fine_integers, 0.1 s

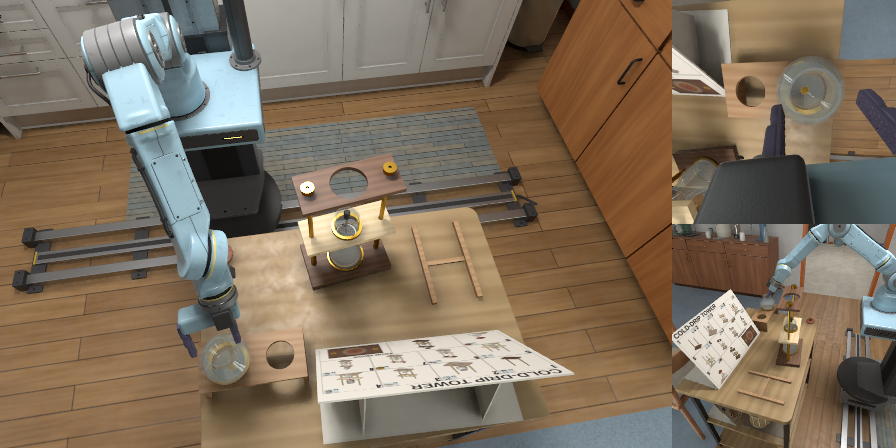R 736 124 896, 50 9 -86, 17 -98 0, 72. Base. Camera 1002 275 1742, -49 8 -87, 15 99 0
73596,12405,89631,-29804,-2630,-8066,7155,0,0,0

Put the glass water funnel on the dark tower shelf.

74531,12221,88164,-29792,-2620,-8095,7155,2,14,0
